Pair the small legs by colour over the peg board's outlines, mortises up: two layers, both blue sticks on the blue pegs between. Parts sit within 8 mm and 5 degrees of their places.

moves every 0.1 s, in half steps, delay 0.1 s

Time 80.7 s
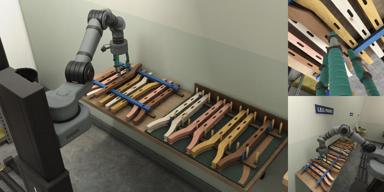C535 R453762680500600500574500432058e438659631

R503546499
R503542499
R500534500
R500528500
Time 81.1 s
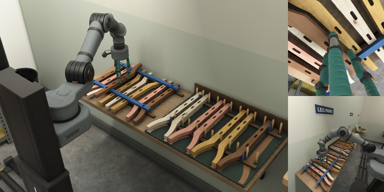C535 R454771680499600500574500432058e439664634

hold
R500504500
hold
R500500500500500500474
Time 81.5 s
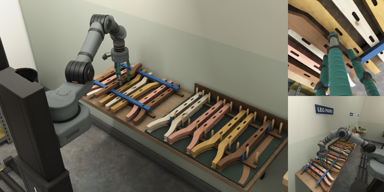C535 R454773680499600500574501432058e439665634

hold
hold
hold
hold
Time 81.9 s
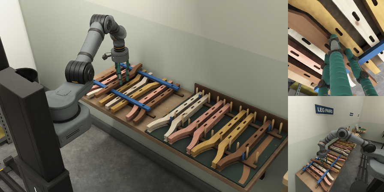C535 R454773680499600500574501432045e439665634

hold
hold
hold
R500476500
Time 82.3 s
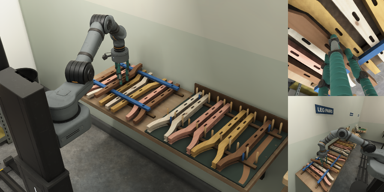C535 R454773680499600500574501432044e439665634

R504452497501504498500
R523434478501520498500
R544432456498542499500
R572452434499562502500
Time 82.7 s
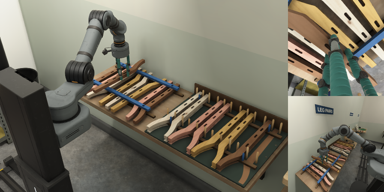C535 R459760676501600501562500421044e441656628

R588480421499576502500
R594496414499582502500
R591500415498582499500
R591500415498580499500
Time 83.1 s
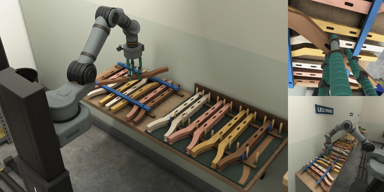C535 R478758658500600501506501400044e453650617

R593500416498580499500
R594500414500582500500
R594500414500582500500
R591500415498582499500
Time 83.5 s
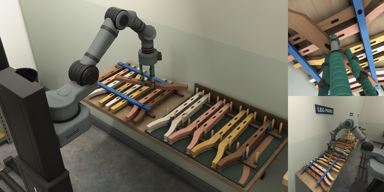C535 R499758639500600501446500416044e465649606

R593500416498582499500
R593500416498582499500
R594500414498582499500
R594500414499582497500
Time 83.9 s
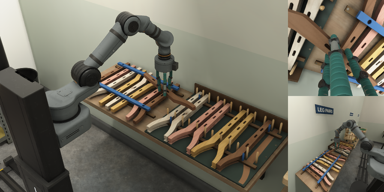C535 R519759620499600500407499464044e477653596

R593500416499580497500
R593500416501580498500
R595502417501582498500
R592500418498580499500
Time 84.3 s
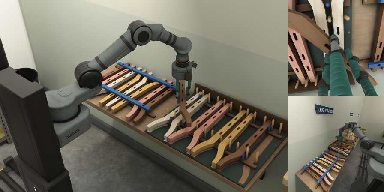C535 R540759602499600500403499526044e490660584

R587500424498574499500
R569500440499558497500
R548500458501540498500
R524498481501520498500
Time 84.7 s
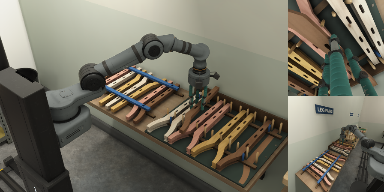C535 R555759588499600500424499566044e500670574

R507498495499506497500
hold
hold
hold
